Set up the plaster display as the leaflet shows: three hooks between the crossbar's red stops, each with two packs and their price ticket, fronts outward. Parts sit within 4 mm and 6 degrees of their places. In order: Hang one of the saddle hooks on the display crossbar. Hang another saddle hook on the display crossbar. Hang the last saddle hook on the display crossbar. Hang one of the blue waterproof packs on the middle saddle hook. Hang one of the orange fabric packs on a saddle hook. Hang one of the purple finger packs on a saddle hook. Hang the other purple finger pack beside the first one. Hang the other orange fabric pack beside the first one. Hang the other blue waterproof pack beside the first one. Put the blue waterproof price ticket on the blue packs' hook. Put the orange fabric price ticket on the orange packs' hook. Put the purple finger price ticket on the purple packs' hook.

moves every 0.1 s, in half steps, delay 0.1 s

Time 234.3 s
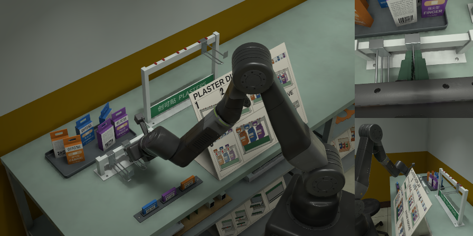C543 R460828566454569556577500563003e547720529

R506470499
R510464502
R513454507
R516432517
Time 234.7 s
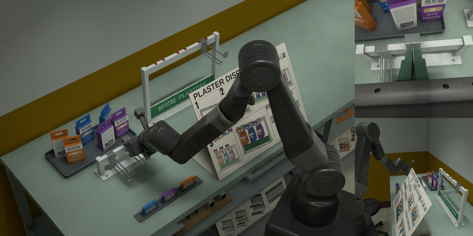C543 R461822566454569556577500563003e551717528

R520410525
R524392532
R529384541
R537390553
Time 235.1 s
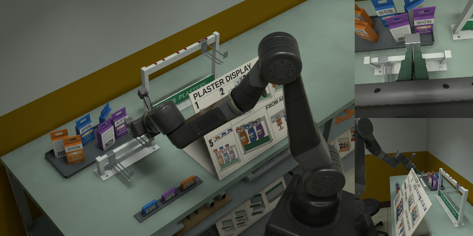C543 R464804571454569556577500564003e564711528

R547402563
R557422578
R565440592
R571464600
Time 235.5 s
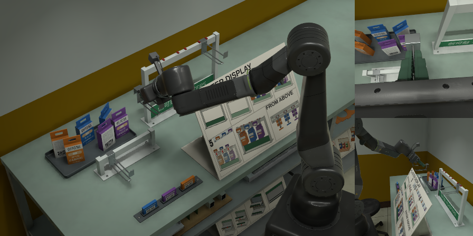C543 R474784584454569556577500564003e581706529

R575480603
R576490605
R577496606
R576498605
